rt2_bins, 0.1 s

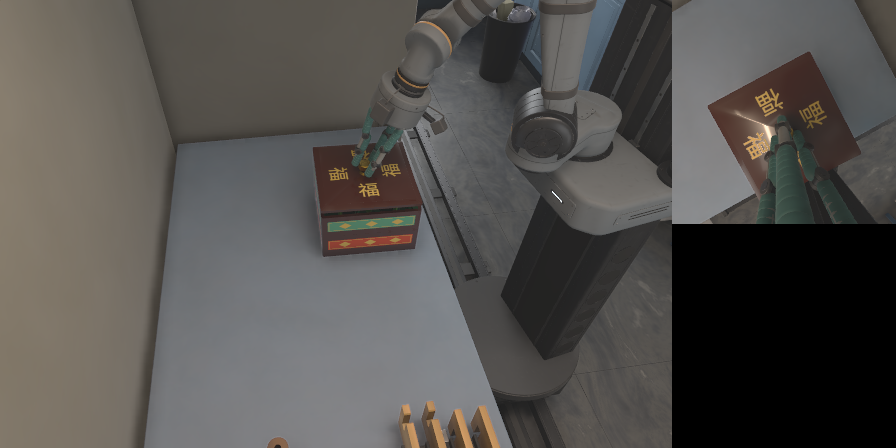R 474 -110 170, 31 -14 -94, 4 -99 16, 26. Base. Camera 792 654 856, -22 -65 -73, -95 31 0

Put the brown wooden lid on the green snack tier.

0 128 128 126 128 128 128 219 128 128 128
